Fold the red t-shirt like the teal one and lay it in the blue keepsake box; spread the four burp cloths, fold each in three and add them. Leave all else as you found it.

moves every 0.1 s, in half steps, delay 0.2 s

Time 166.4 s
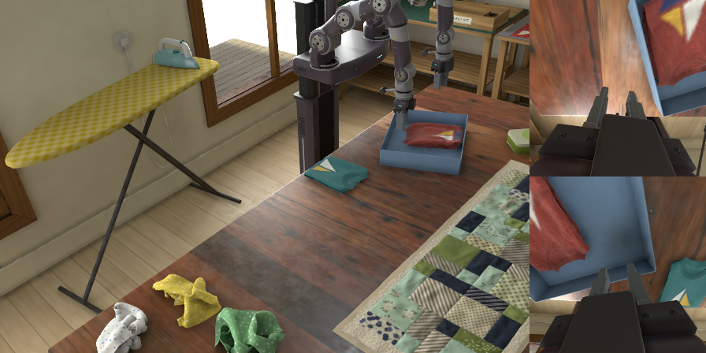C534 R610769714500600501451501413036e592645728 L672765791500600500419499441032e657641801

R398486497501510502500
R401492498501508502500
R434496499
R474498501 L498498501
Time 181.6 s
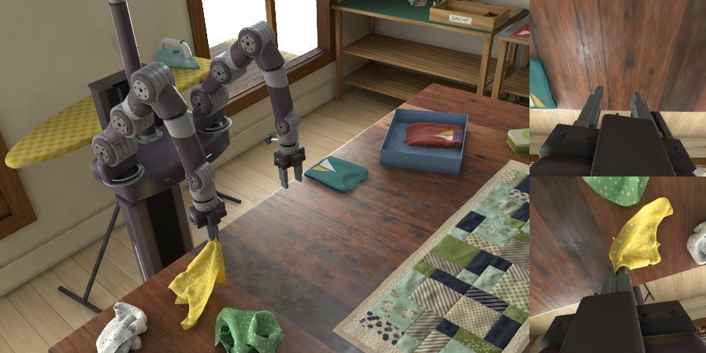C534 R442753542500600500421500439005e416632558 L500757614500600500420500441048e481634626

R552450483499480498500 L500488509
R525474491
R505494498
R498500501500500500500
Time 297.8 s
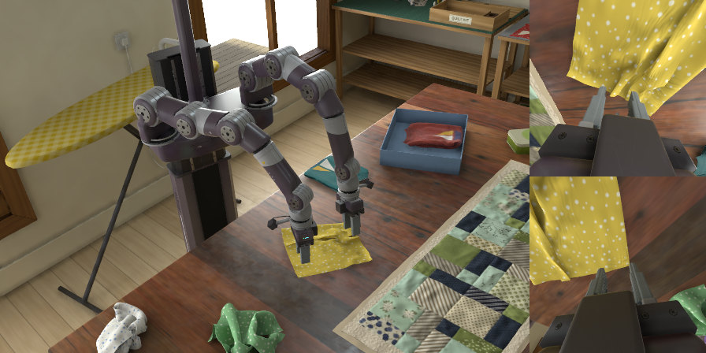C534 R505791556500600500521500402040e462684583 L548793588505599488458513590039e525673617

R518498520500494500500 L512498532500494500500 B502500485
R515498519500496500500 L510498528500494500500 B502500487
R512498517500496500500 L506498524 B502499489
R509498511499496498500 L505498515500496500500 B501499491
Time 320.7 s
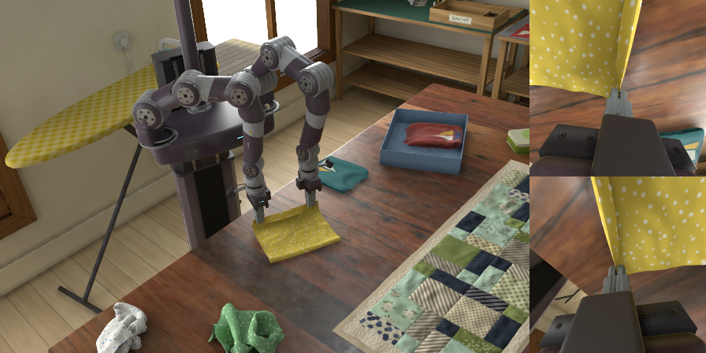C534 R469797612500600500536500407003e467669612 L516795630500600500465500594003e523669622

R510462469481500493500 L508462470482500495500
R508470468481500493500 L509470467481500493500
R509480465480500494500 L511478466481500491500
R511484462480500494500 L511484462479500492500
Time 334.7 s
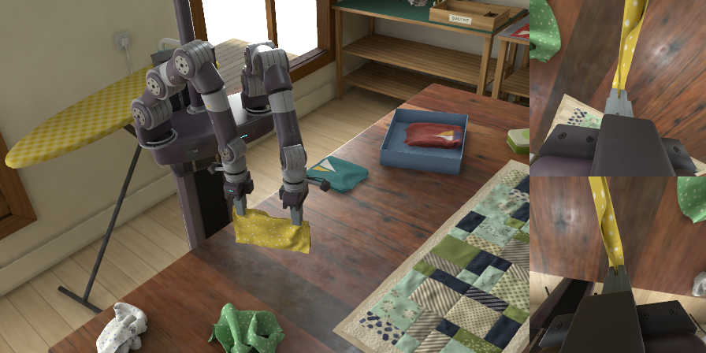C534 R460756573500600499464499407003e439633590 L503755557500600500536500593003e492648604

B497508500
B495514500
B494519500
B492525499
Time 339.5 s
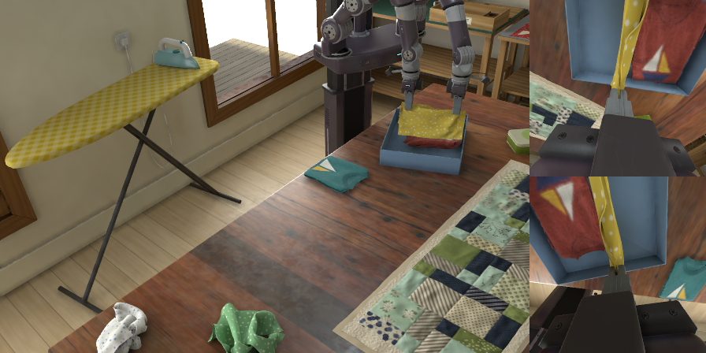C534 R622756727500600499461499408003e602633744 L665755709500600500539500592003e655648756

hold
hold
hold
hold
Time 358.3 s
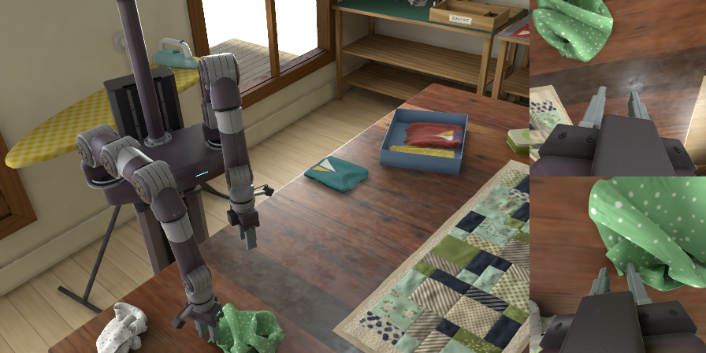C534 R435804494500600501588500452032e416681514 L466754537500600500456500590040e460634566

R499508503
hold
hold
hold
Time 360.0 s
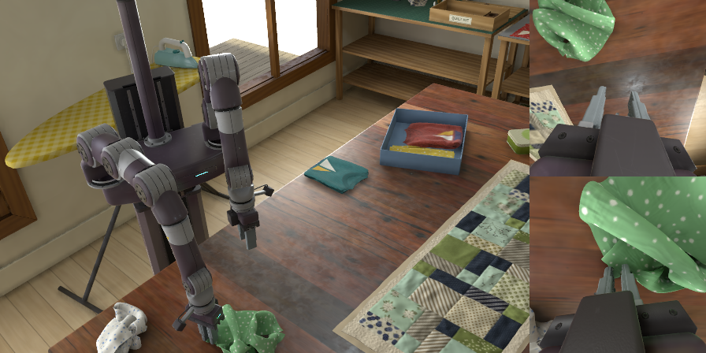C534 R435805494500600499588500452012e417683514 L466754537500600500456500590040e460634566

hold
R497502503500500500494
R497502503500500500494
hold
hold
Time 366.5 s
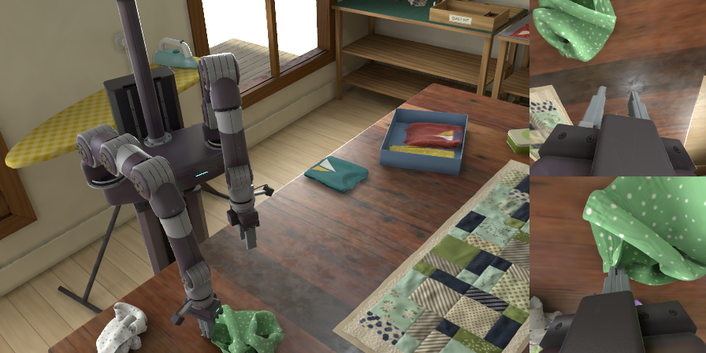C534 R435800494500600500588500452002e416677515 L466754537500600500456500590040e460634566

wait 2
R498494501 L499496503
R498486501e501490497 L498486501e500490500
R498472501e501476497 L498472501e501474497
R501460502e500464500 L499458503e502460495
R501448502e500454500 L499450503e500452500
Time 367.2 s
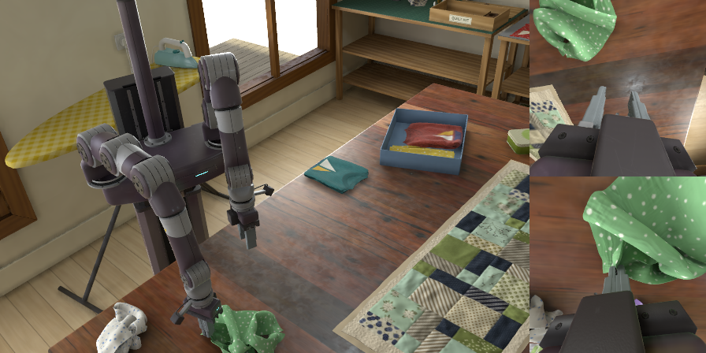C534 R435798494500600500588500452002e416674514 L466752537500600500456500590040e460631566

R498438501e500444500 L499440503e500446504
R498442501e500448500 L498442501e500448504
R499452503e500456500 L498450501e501454502
R499456503e500460500 L498456501e501460497
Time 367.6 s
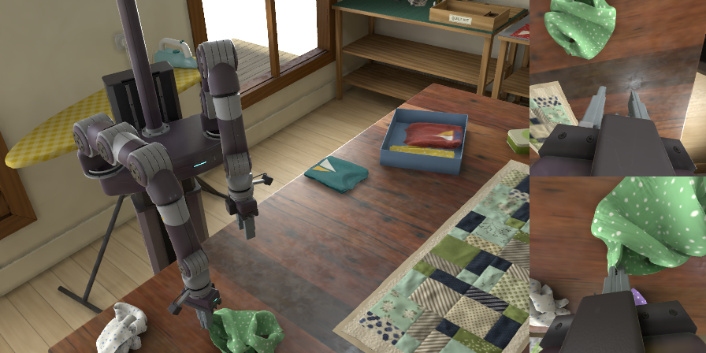C534 R435787494500600500588500452002e416663515 L466741537500600500456500590040e459620567

R498460501e500464500 L501460502e501462497
R498464501e499468498 L499464503e501466497
R499464503e500466500 L499464503e501466497
R499460503e500464500 L498462501e501464497
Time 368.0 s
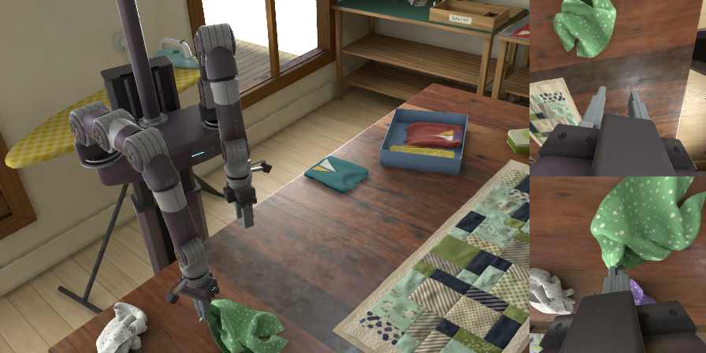C534 R435778494500600500588500452002e416655515 L466733537500600500456500590040e459612567

R499462503e500466500 L499464503e501466497
R498464501e499468498 L499464503e501468497
R498462501e501466497 L499462503e502466499
R498466501e501470497 L498466501e501466493
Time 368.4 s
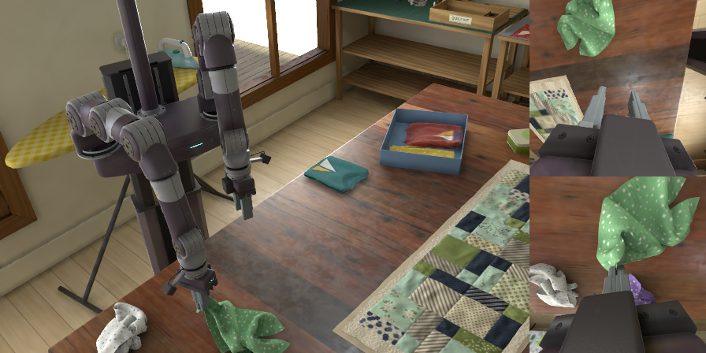C534 R435770494500600500588500452002e416647515 L466725537500600500456500590040e460604567

R499478503e502482499 L498478501e502478490
hold
hold
hold
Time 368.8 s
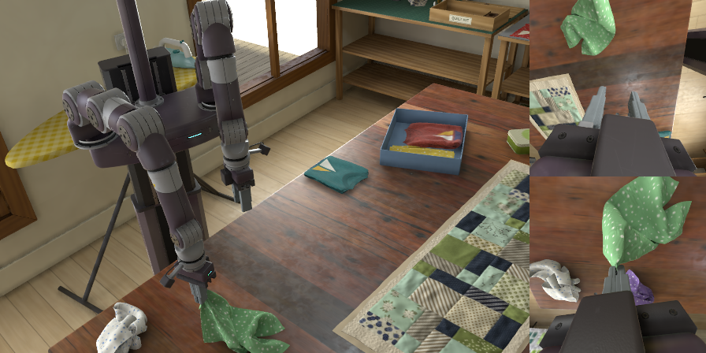C534 R435765494500600500588500452002e416643514 L466720537500600500456500590040e460599566

hold
hold
hold
hold
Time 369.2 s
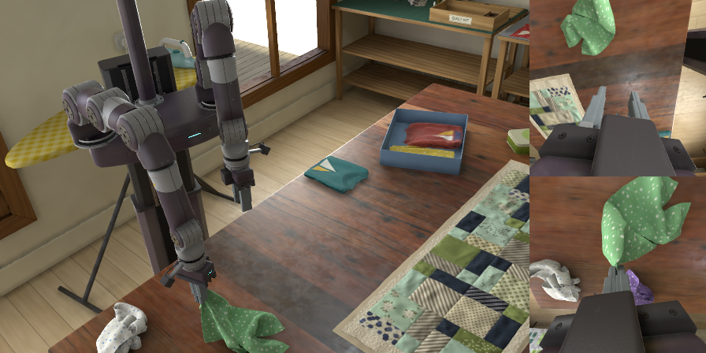C534 R435765494500600500588500452002e416643514 L466720537500600500456500590040e460599566

hold
hold
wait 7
R497474503500504500500 L487514501490490498500
R495450504500508500500 L476528500481478497500
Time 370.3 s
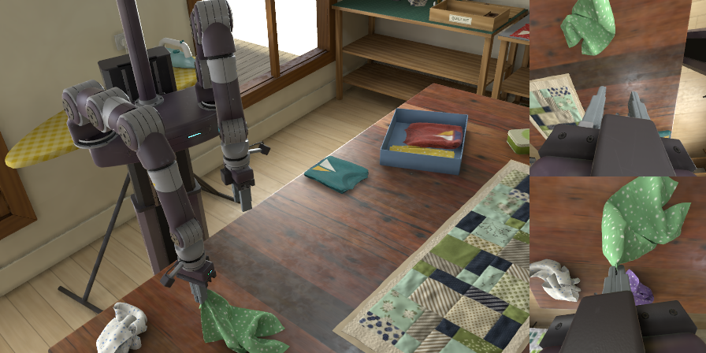C534 R435765494500600500588500452002e416642514 L466720537500600500456500590040e460599566

R496440506500510500500 L469534503476474500500
R494440507500510500500 L470534502474474501497
R494440507503510501500 L472534502475474503497
R496440506503510501500 L469534499474474505500
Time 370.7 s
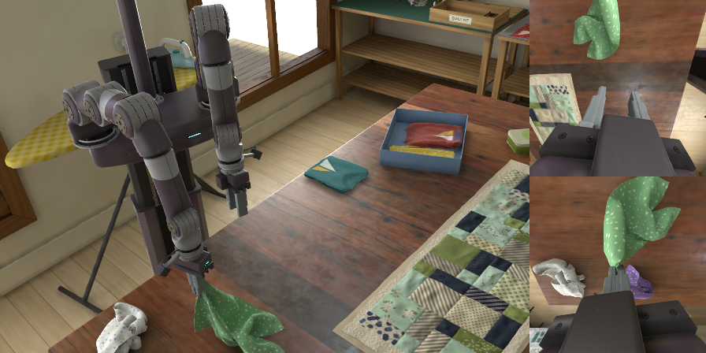C534 R434754495500600499584499446002e415632516 L461727537502599485442513580037e457603565

R498440505500510500500 L467534499475474507500
R495440504500510500500 L470534500475474507500
R494440505500510500500 L471536500474476511500
R494442507501508502500 L471534500475478513500
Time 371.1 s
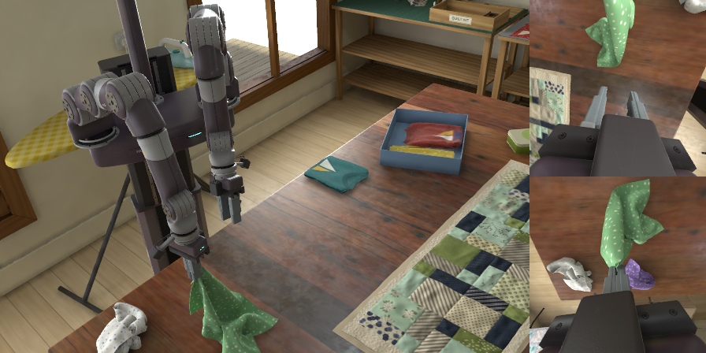C534 R434743495500600500581499441002e413624518 L456733536503595470429523566037e453609565

R496440506501508502500 L470534502474478516500
R498440505500510500500 L470534502474476516500
R496440506502510499500 L470536502475478518500
R496440506502510499500 L471536500476480520497
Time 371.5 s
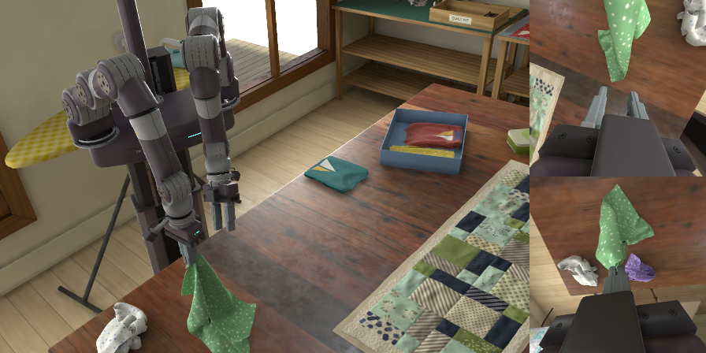C534 R433729496500600500576500435002e409611523 L449742536500588452415526546037e449623561

R495440504500510500500 L470536500475480522497
R495440504501510502500 L470536500476482524500
R496440506501510502500 L472536502477482526500
R496440506500510500500 L472536502477484528500
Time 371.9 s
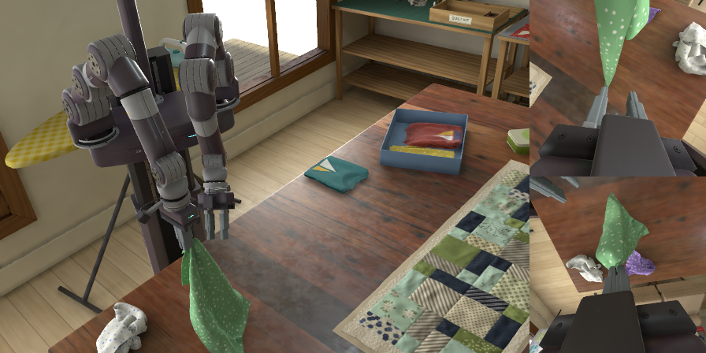C534 R432717497500600500572500430002e405602527 L443750535496578437406519529034e444637560

R496440506500510500500 L470534502478486530500
R496444506502508499500 L471532504480486529500
R498464505 L482520504488492518500
R497486503501502502500
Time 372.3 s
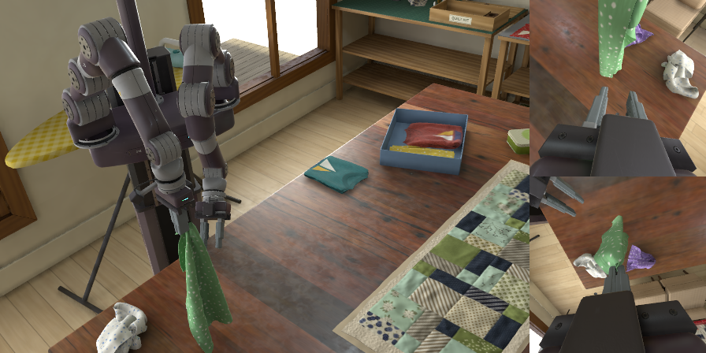C534 R432705498500600500567500426002e401594532 L438758535490566426401503516034e441653561

hold
R501500502 L501500502
hold
hold
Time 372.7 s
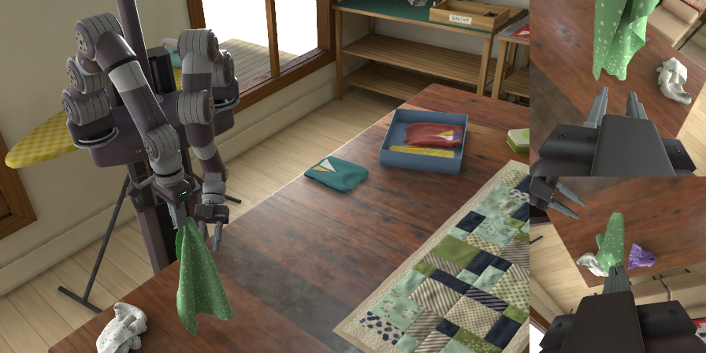C534 R431703498500600500566501425002e400593533 L437759535488564424401500515034e441655562

hold
B498502500
B493507500
B487514500
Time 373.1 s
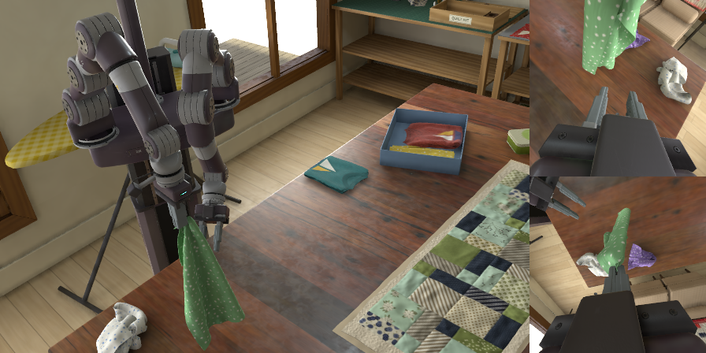C534 R431703498500600500566501425002e401594533 L437759535488564424401500515034e441655562

B480521501
B473527501
B468533501
B464538501
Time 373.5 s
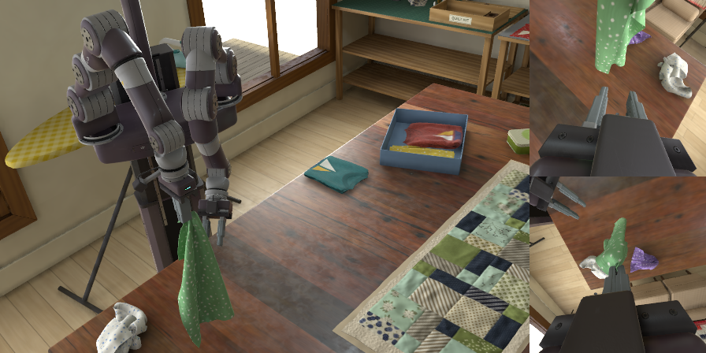C534 R435703508500600501566501425002e404593544 L441759545489565425401500515034e444655573

B459542501
B455545501
B453548501
B450551502
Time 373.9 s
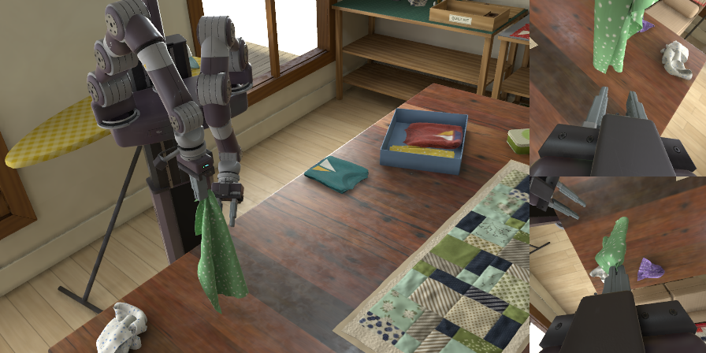C534 R444703531500600500567501425002e412593566 L449759568489565424401500515034e452655595

B450551502
B450551501
B451550501
B451550501
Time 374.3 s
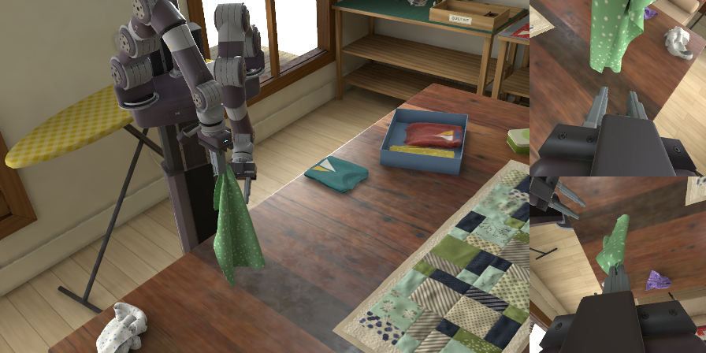C534 R454703560499600500567500426002e423593594 L459758597489564424401500514034e463655624

B454547501
B458543501
B462539502
B467534501
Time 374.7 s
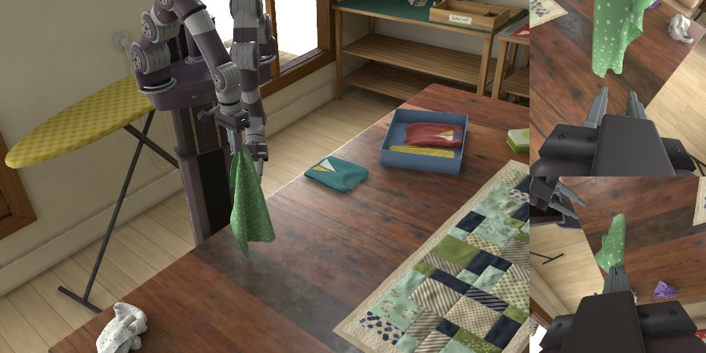C534 R464703587499600500567500426002e432594621 L469759624489564424401500514034e472655650

B472529501
B478523501
B484516500
B490510500
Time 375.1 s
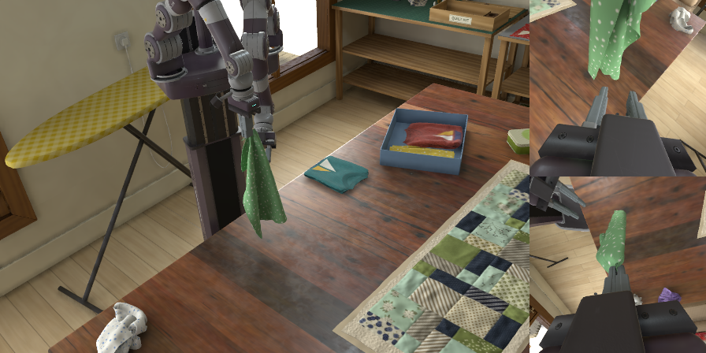C534 R470703604499600500567500426002e438594637 L475758641489564424401500514034e478655667

hold
hold
hold
hold
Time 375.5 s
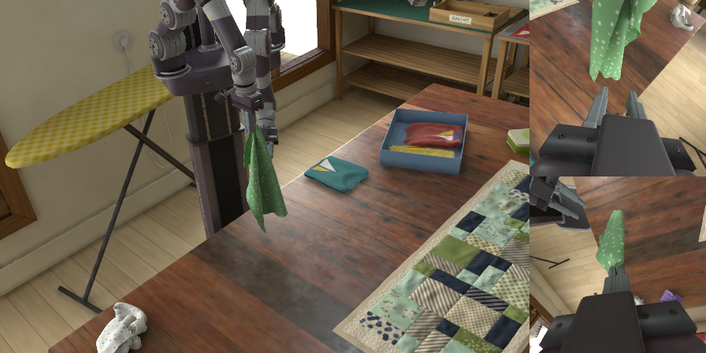C534 R471703607499600500567500426002e439594641 L476759644489564424401500514034e479655670

R500498504
hold
hold
hold
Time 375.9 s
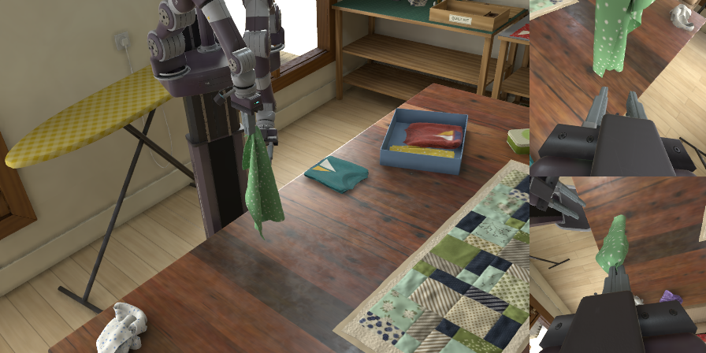C534 R471703606500600500567501426002e439594641 L476759643490564424401500514034e479655670

L500500500
hold
hold
hold
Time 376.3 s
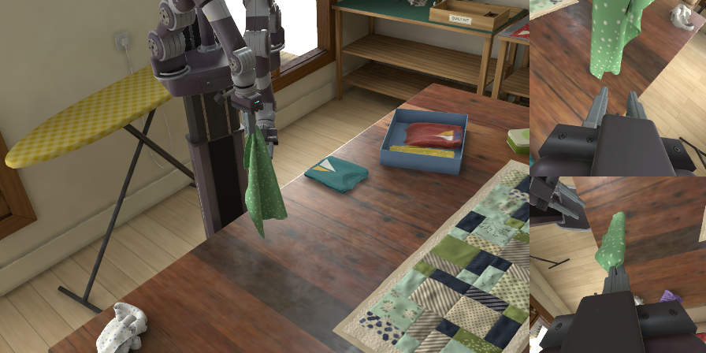C534 R471703606499600500567501426002e439594641 L476759644490564424401500514034e479656670

hold
hold
hold
hold
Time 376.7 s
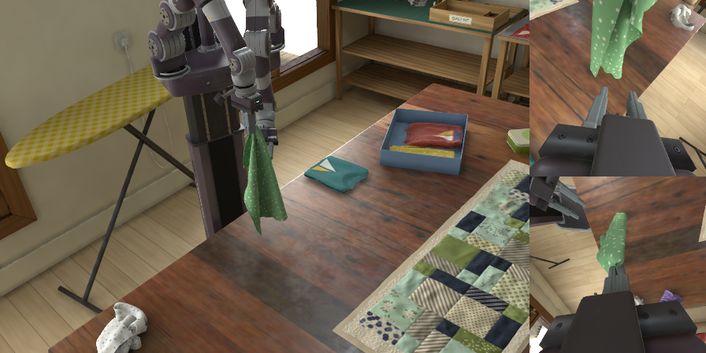C534 R471703606500600500567500426002e439594641 L476759644490564424401500514034e479655670

hold
hold
hold
hold
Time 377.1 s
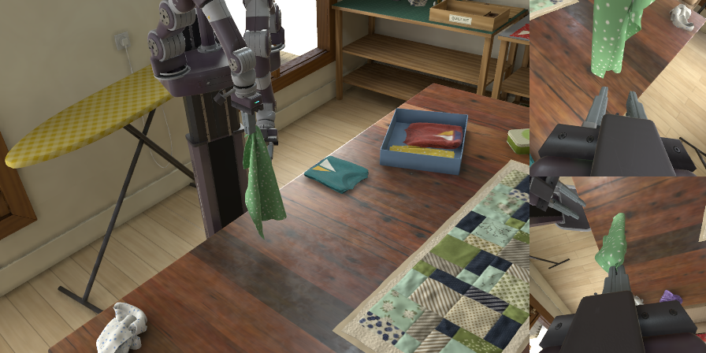C534 R471703606499600500567501426002e439594641 L476759644490564424401500514034e479655670

hold
hold
hold
hold
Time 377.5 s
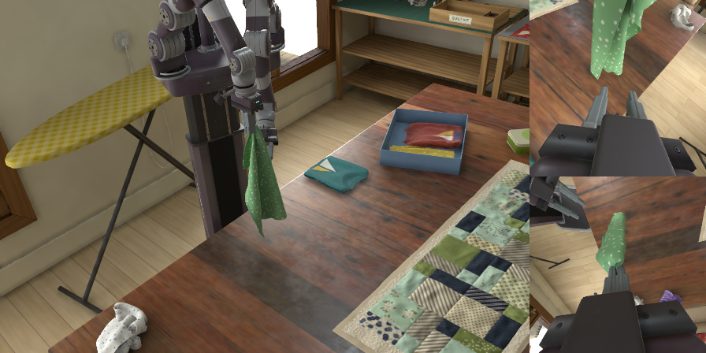C534 R471703606500600500567501426002e439594641 L476759644490564424401500514034e479655670

hold
hold
hold
hold
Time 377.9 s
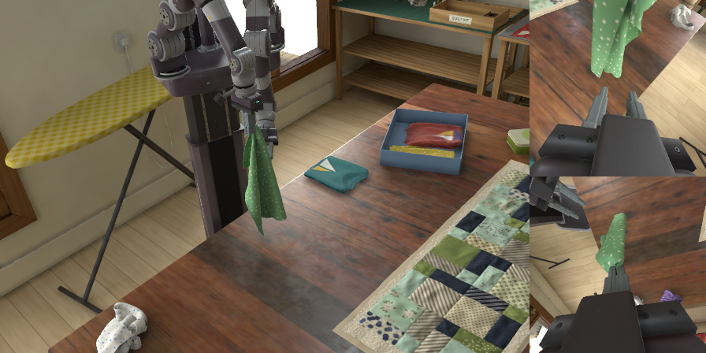C534 R471703606499600500567501426002e439594641 L476759644490564424401500514034e479655670

hold
hold
hold
hold
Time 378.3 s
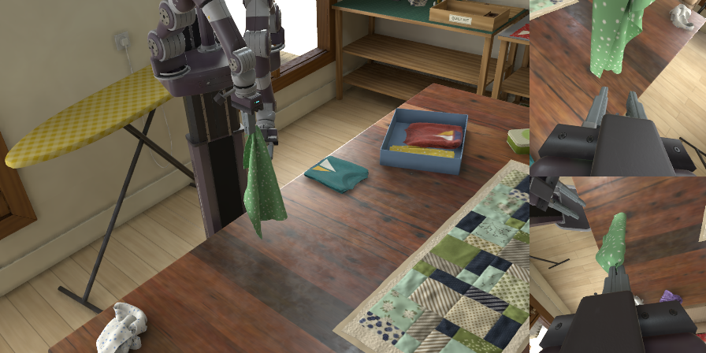C534 R471703606499600500567501426002e439594641 L476759644490564424401500514034e479655670

hold
hold
hold
hold
